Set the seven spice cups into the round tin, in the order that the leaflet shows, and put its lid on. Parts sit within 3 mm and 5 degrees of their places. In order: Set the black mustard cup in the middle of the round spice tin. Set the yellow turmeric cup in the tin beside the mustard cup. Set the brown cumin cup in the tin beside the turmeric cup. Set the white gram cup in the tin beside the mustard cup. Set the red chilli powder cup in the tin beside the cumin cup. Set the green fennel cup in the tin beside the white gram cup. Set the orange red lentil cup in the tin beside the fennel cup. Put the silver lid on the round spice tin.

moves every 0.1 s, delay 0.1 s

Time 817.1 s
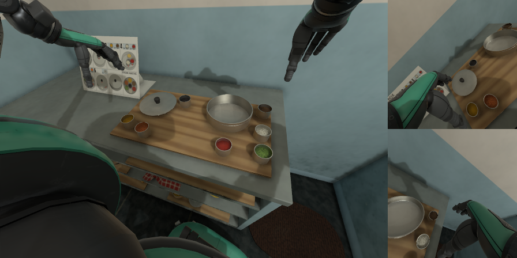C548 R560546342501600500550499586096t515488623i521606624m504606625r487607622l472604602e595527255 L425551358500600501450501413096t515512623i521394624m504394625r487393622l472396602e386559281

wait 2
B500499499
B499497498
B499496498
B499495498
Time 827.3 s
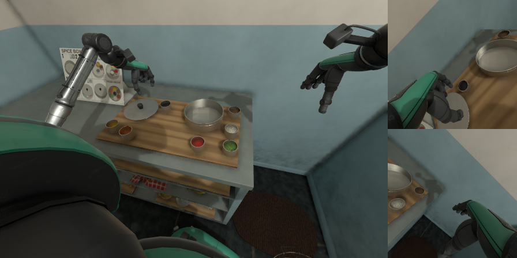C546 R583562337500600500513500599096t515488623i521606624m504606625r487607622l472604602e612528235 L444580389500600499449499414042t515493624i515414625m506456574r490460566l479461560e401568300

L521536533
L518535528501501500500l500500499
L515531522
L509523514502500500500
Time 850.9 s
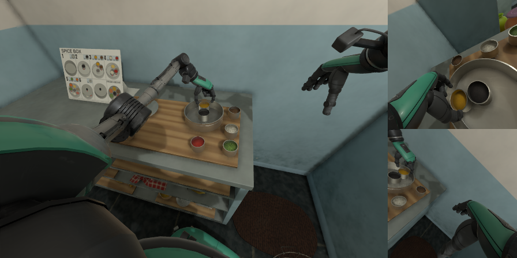C546 R585563337500600500510500600096t515488623i521606624m504606625r487607622l472604602e612529234 L508605400500600500401500490040t515491625i514416625m506457574r490459564l478461557e450564325

L522483493500486499500l500500502
L531489489500483500500r500501501e498508497
L537494488500483500500r500501501l501500501e503507497
L539497488500483500500
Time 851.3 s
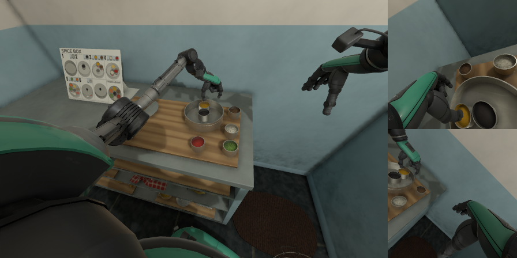C546 R585563337500600500510500600096t515488623i521606624m504606625r487607622l472604602e612529234 L518600397500600500404500470040t515491625i514416625m506457574r490459566l478461559e449566324

L540499488500482500500
L540500488500482499500
L538502488500483499500
L533503489501483500500
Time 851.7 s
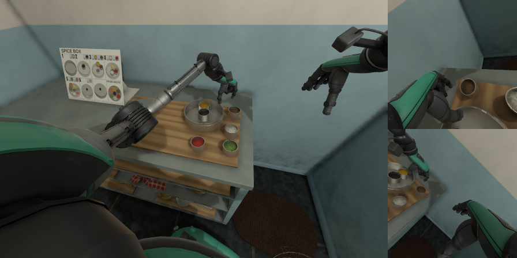C546 R585563337500600500510500600096t515488623i521606624m504606625r487607622l472604602e612529234 L535600392500600500416500446040t515491625i515416625m506457574r490460566l479461559e455569323

L527505491501482500500
L518507494500484500500
L509509497500487500500
L503507499500491500500
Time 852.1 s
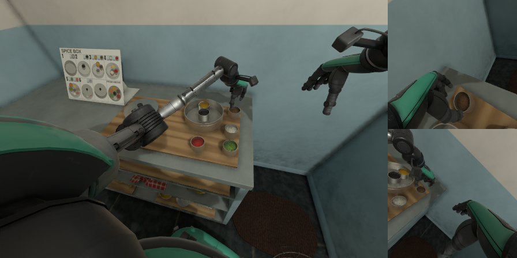C546 R585563337500600500510500600096t515488623i521606624m504606625r487607622l472604602e612529234 L545603389500600500433500426040t515491625i515416625m506457574r490460566l479461559e463571321

L501503499
hold
hold
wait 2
L497504500t500503500i500496500
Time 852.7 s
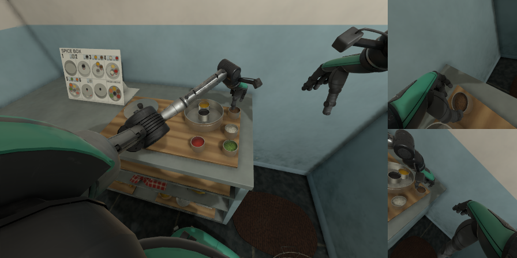C546 R585563337500600500510500600096t515488623i521606624m504606625r487607622l472604602e612529234 L546604389500600500435500424040t515491625i515416625m506457574r490460566l479461559e463571320

L496510500
L496516500t500503500
L497520501
L498518500
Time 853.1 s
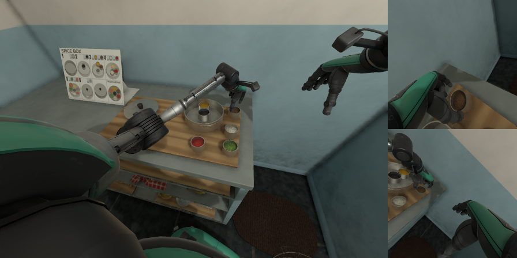C546 R585563337500600500510500600096t515488623i521606624m504606625r487607622l472604602e612529234 L544608389500600500435500424044t515494625i514412625m506457574r490460566l479461559e462573319

L499512500
L500505500
hold
hold
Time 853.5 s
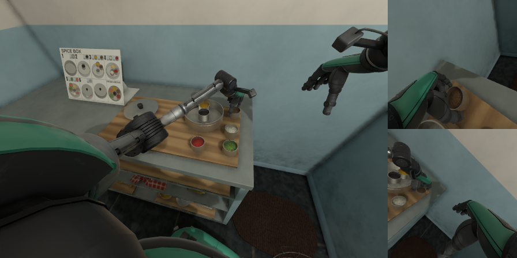C546 R585563337500600500510500600096t515488623i521606624m504606625r487607622l472604602e612529234 L544614389500600500435500424045t515494625i514412625m506457574r490460566l479461559e462575318

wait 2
Lt500496500i500506500
Lt500490500
Lt500490500i500505500
Lt500497500i500505500
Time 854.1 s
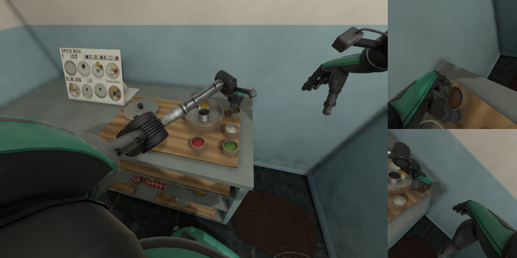C546 R585563337500600500510500600096t515488623i521606624m504606625r487607622l472604602e612529234 L544614389500600500435500424037t515489625i514417625m506457574r490460566l479461559e462575318

Lt500502500i500503500
Lt500497500i501508500m500500499r500500498l500500499
Lt500492499i501508499m500500497r500500497l500500497
Lt501491499i501507500
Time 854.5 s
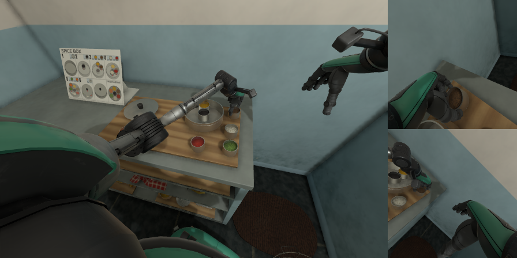C546 R585563337500600500510500600096t515488623i521606624m504606625r487607622l472604602e612529234 L544614389500600500435500424035t515489625i515420625m506457573r490460564l479460558e462575318

L500498500t501490499i501508499m500500497r500500497l501500497
L500496500m500500497r500500497
L500492500i501509499m500500497l501499498
L500488499m500500497r500500497l500500498
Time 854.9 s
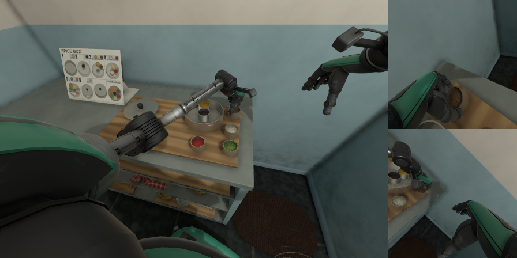C546 R585563337500600500510500600096t515488623i521606624m504606625r487607622l472604602e612529234 L544613389500600500435500424035t515488624i515420625m506457569r490460561l479460555e462574319

L500484500500498500500
L499480500500496500500m500500497r500499497l500500498
L499475500501492500500
L497472500500486500500m500500497r500499498l500499498
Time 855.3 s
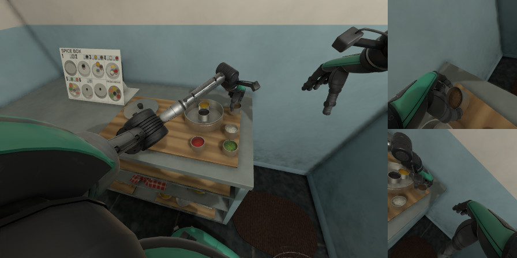C546 R585563337500600500510500600096t515488623i521606624m504606625r487607622l472604602e612529234 L544604389500600500440500420035t515488624i515420625m506456565r490459558l479460553e462572320

L492473501500482500500
L484476501500482500500e494494504
L476484502500482501500m500499499r499499499l500499499
L471491503500482501500
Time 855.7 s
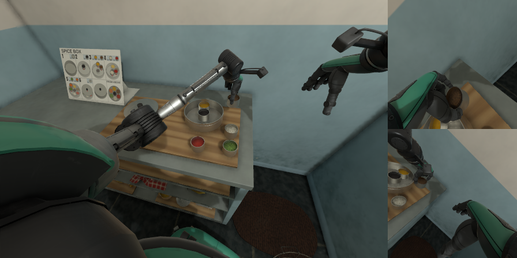C546 R585563337500600500510500600096t515488623i521606624m504606625r487607622l472604602e612529234 L539595389500600500461501408035t515488624i515420625m506456564r490459557l478459551e461571321

L470497503500481500500
L473499503500481500500r500498499
L476501503499482501500
L479503502499482501500
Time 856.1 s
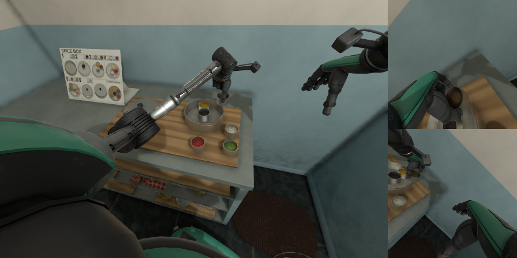C546 R585563337500600500510500600096t515488623i521606624m504606625r487607622l472604602e612529234 L527594391500600500488501401035t515488624i515420625m506456563r490457556l478458551e456572321

L483504501500482500500
L487505501500482500500
L492505501500484501500
L496505500500486501500
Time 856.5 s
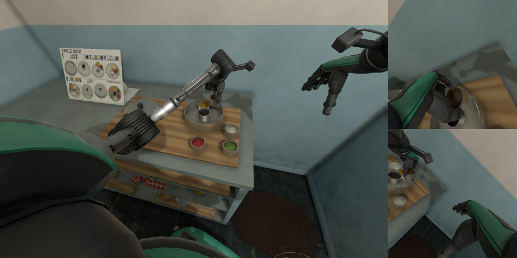C546 R585563337500600500510500600096t515488623i521606624m504606625r487607622l472604602e612529234 L520596391501600500515500401035t515488624i515420625m506456563r490457555l478458551e456573320

L499503500500491500500
L500501500500496500500
hold
hold
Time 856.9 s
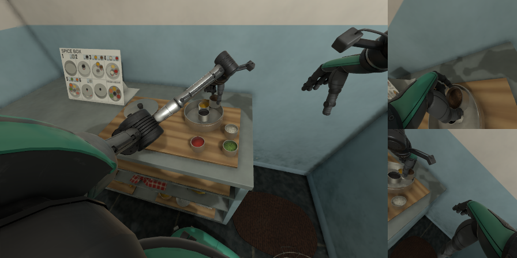C546 R585563337500600500510500600096t515488623i521606624m504606625r487607622l472604602e612529234 L519597391500600500526500403035t515488624i515420625m506456563r490457555l478458551e458574320

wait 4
L500500500
L500502500
L500507499
L500510499
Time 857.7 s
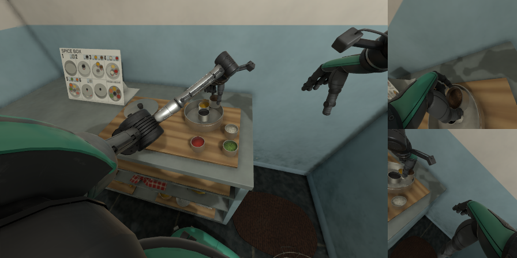C546 R585563337500600500510500600096t515488623i521606624m504606625r487607622l472604602e612529234 L519598391500600500526500403035t515488624i515420625m506456563r490457555l478458551e459574320

L501511500
L501512501
L501515500
L500519500e497504498
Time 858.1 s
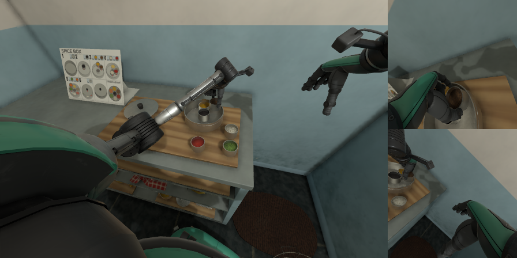C546 R585563337500600500510500600096t515488623i521606624m504606625r487607622l472604602e612529234 L520603392500600500526500403035t515488624i515420625m506456563r490457555l478458551e459575319

L499521500
L498519500
L499514499
L499508499
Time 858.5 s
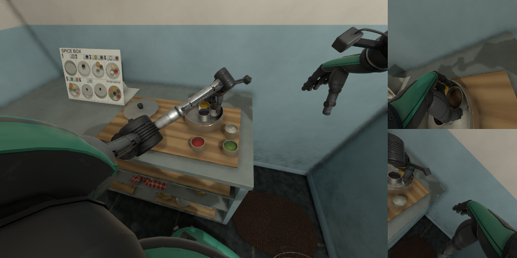C546 R585563337500600500510500600096t515488623i521606624m504606625r487607622l472604602e612529234 L519612392500600500526500403035t515488624i515420625m506456563r490457555l478458551e457578317

hold
L500500500t502491499i500509499m500499500
hold
hold
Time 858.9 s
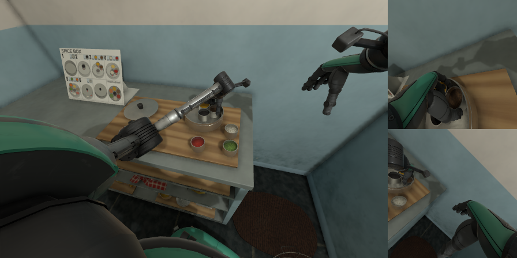C546 R585563337500600500510500600096t515488623i521606624m504606625r487607622l472604602e612529234 L519613392500600500526500403035t515488624i515420625m506455563r490457555l478458551e457578317

hold
Lt500496500i500504500
Lt499500500i501500500
Lt500501500i500499500
Lt500502500i500499500
Lt500502500i500498500
Lt500502500i500498500
L500500500i500498500
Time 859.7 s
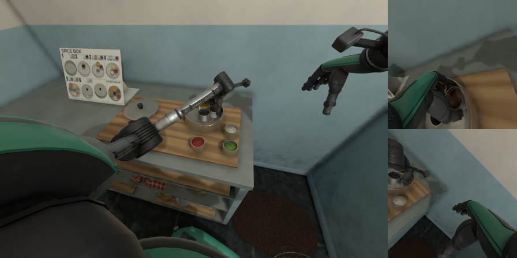C546 R585563337500600500510500600096t515488623i521606624m504606625r487607622l472604602e612529234 L519613392500600500526500403040t516491624i515417625m506455563r490457555l478458551e457578317

Lm500501505r500501502l500501501
L500498500t499500500m500500506r500502506l501502505
L500496500m500500506r500502504l500501504
L500493500m500500505r500502506l501501506
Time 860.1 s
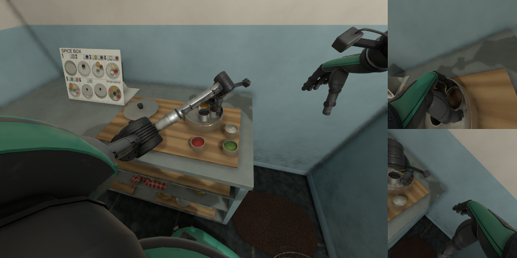C546 R585563337500600500510500600096t515488623i521606624m504606625r487607622l472604602e612529234 L519613392500600500526500403041t516492624i515416625m506455568r490458559l478460554e457578317

L500490500m500501505r500501505
L499486499m500501504l501501504
L499482499500501500500r500500502l500500502
L502480496500506500500r500500502l500500501
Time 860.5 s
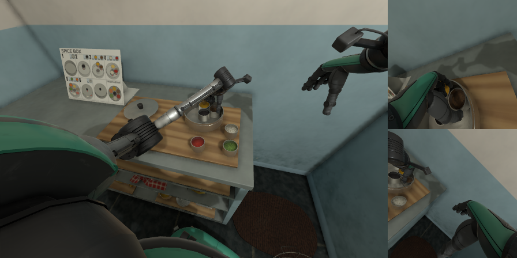C546 R585563337500600500510500600096t515488623i521606624m504606625r487607622l472604602e612529234 L519608391500600500526500403040t515491624i515416625m506456574r490460565l479461559e457577317

L506481489500513500500r500500501
L510485480500517500500
L512490473500519500500
L514495468499519500500
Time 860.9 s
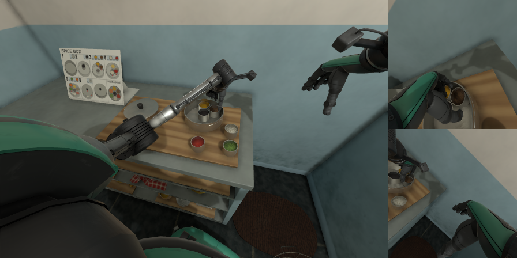C546 R585563337500600500510500600096t515488623i521606624m504606625r487607622l472604602e612529234 L522601385500600501506501400040t515491624i515416625m506456574r490460566l479461559e454577318

L515498467499519500500e488505497
L516500467499519500500e489504497
L516500468500519500500
L516501468500520500500
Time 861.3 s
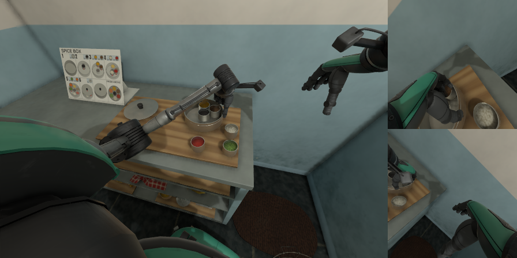C546 R585563337500600500510500600096t515488623i521606624m504606625r487607622l472604602e612529234 L529600371500600500478500403040t515491624i515416625m506456574r490460566l479461559e449579316

L514503470499519500500
L512505475499519500500
L509507481499519500500
L506508488499517499500
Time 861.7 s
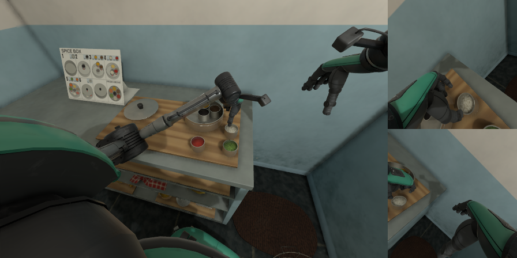C546 R585563337500600500510500600096t515488623i521606624m504606625r487607622l472604602e612529234 L535602360499600500450500413040t515491624i515416625m506456574r490460566l479461559e446581314

L503508494500514499500
L501505498500510500500
hold
hold
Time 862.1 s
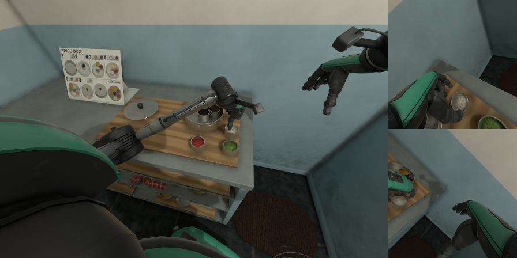C546 R585563337500600500510500600096t515488623i521606624m504606625r487607622l472604602e612529234 L536605357499600500435500424040t515491624i515416625m506456574r490460566l479461559e443582314

hold
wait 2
L498504500t500503500i500496500
L496509500
L496516500t500503500
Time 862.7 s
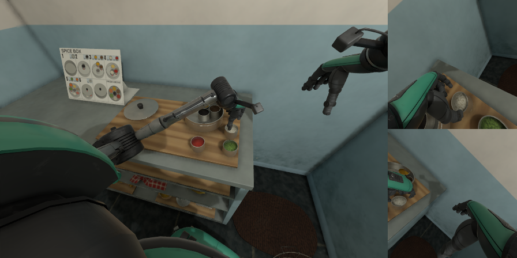C546 R585563337500600500510500600096t515488623i521606624m504606625r487607622l472604602e612529234 L536606357500600500435500424043t515493624i515414625m506456574r490460566l479461559e442582313

L497519500
L498517500
L499511500
L499505500
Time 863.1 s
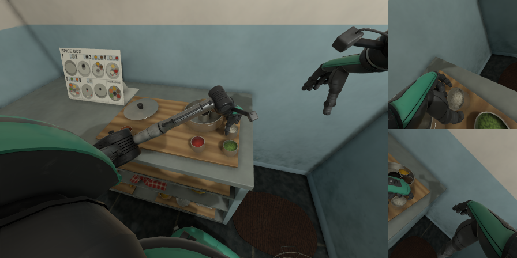C546 R585563337500600500510500600096t515488623i521606624m504606625r487607622l472604602e612529234 L535613357500600500435500424045t515494624i515412625m506456574r490460566l479461559e441584311

hold
hold
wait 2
Lt500494500i500506500
Lt500489500
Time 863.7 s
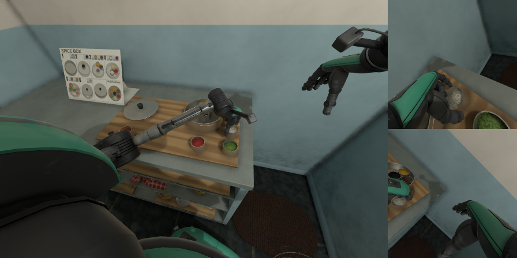C546 R585563337500600500510500600096t515488623i521606624m504606625r487607622l472604602e612529234 L535614357500600500435500424045t515494624i515412625m506456574r490460566l479461559e440584311

Li500506500
Lt500496500i500506500
Lt500501500i501504500
Lt500496500i501508500m500500498r500500498l500500499
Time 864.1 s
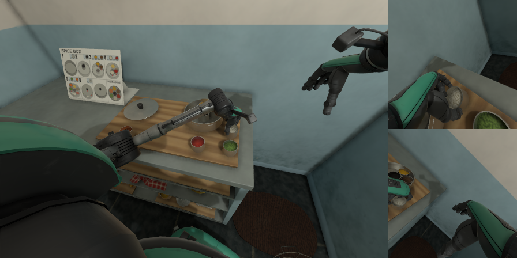C546 R585563337500600500510500600096t515488623i521606624m504606625r487607622l472604602e612529234 L535614357500600500435500424036t515488625i515418625m506456574r490460566l479461559e440584311

Lt500492500i501508500m500500497r500500497l501500497
Lm500500497r500500497
L500497500t501490499i501508499m500500497r500500497l501499497
L500493500m500500497r500500497
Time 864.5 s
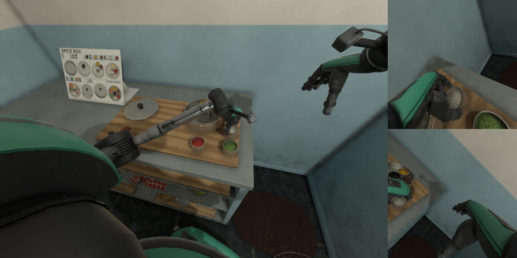C546 R585563337500600500510500600096t515488623i521606624m504606625r487607622l472604602e612529234 L534614357500600500435500424035t515487625i515419625m506456571r490460563l479461557e440584311

L501487500i500509499m500500497r500500497l500500498
L500479500500501500500m500500497r500500497l500500498
L498471501500505500500
L495465502500512500500m500500497r500499497l500499498
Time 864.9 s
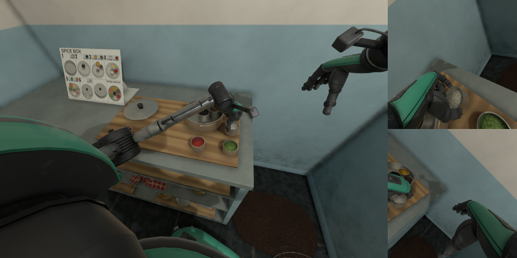C546 R585563337500600500510500600096t515488623i521606624m504606625r487607622l472604602e612529234 L535607357500600500434500425034t515487625i515419625m506456567r490460559l479460554e441583312

L487466505500517500500
L474475511499518500500m500500497l500499498
L465485515499517500500
L461493517500517500500m500499498r500499499l500499499
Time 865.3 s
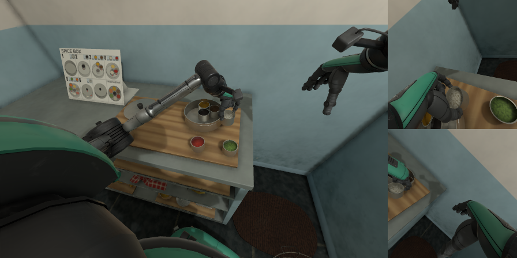C546 R585563337500600500510500600096t515488623i521606624m504606625r487607622l472604602e612529234 L527595361500600500418500442034t515487625i514419625m506456564r490459557l478459552e436577316

L461498517500518500500
L464501515499518500500
L470503513499518499500t500491499r499498499
L476504510500518500500
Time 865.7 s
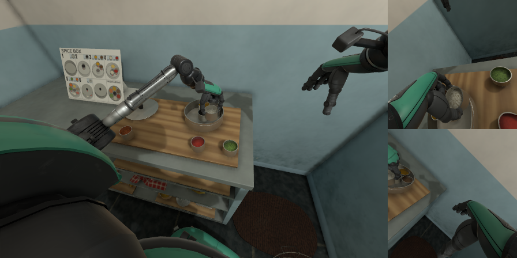C546 R585563337500600500510500600096t515488623i521606624m504606625r487607622l472604602e612529234 L511594367500600500406500466035t515487625i514419625m506455562r490458556l478458551e424572315

L483506507500516500500
L490506504500513500500
L495505502500509500500
hold
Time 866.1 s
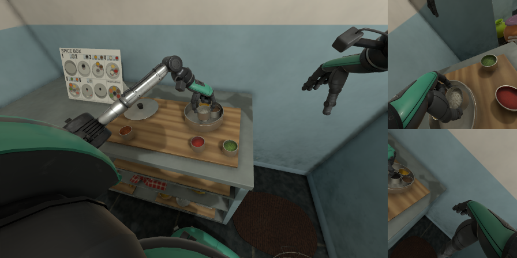C546 R585563337500600500510500600096t515488623i521606624m504606625r487607622l472604602e612529234 L504597370501600500401501489035t515487624i514419625m506455562r490457556l478458551e422571315

hold
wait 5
L500501500
L499503500
L499506499
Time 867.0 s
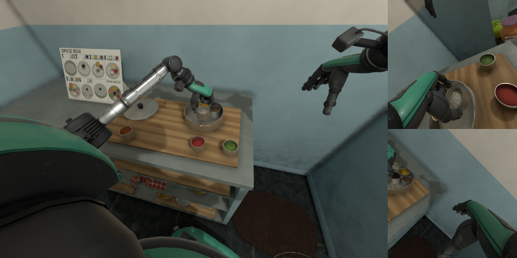C546 R585563337500600500510500600096t515488623i521606624m504606625r487607622l472604602e612529234 L504597370500600500401500489035t515487624i514419625m506455562r490457556l478458551e422571315

L499509499
L500511499
L500511499
L500515499
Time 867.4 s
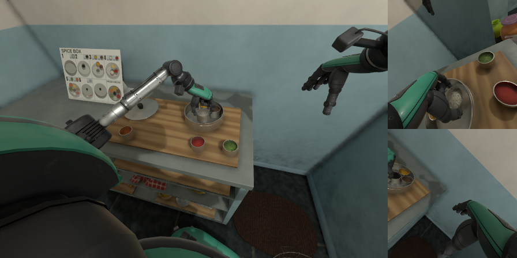C546 R585563337500600500510500600096t515488623i521606624m504606625r487607622l472604602e612529234 L504601370500600500401500489035t515487624i514419625m506455562r490457556l478458551e421572313

L500519499
L500520500
L500518500
L500513500t499491499i502509500
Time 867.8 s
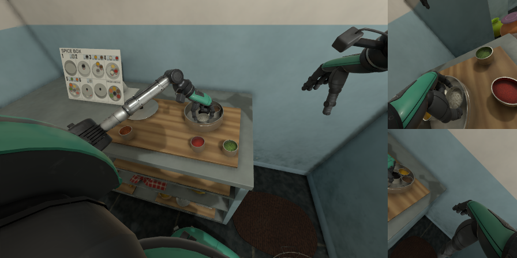C546 R585563337500600500510500600096t515488623i521606624m504606625r487607622l472604602e612529234 L504609370500600500401500489035t515487624i514419625m506455562r490457556l478458551e421574312

L500508500
hold
L500501500
L500500500
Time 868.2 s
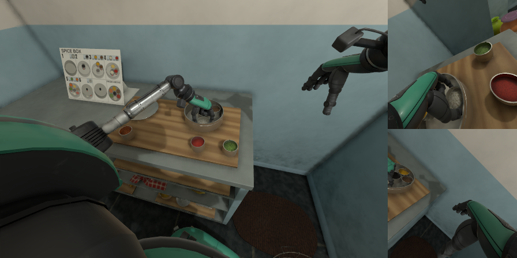C546 R585563337500600500510500600096t515488623i521606624m504606625r487607622l472604602e612529234 L504613370500600500401500489035t514487624i516419626m506455562r490457556l478458551e422575311

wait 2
Lt501496500i500505500
Lt500499500i500500501
Lt500501500i500499500
Lt500502500i500499500
Lt500502500i500498500
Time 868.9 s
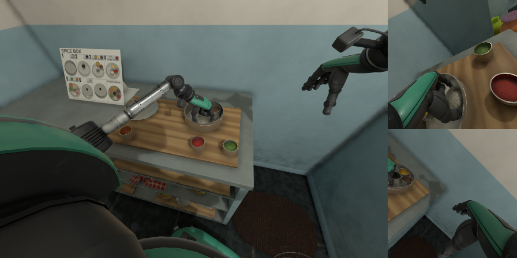C546 R585563337500600500510500600096t515488623i521606624m504606625r487607622l472604602e612529234 L504613370500600500401500489037t514488624i516417626m506455562r490457556l478458551e422575311

Lt500502500i500498500
L500497500
L500493500t500502500m500501505r500502504l501502503
L500486500m500501506r500501503l500501503
L499478499t501501500m500500506r500502507l501502505e497490505
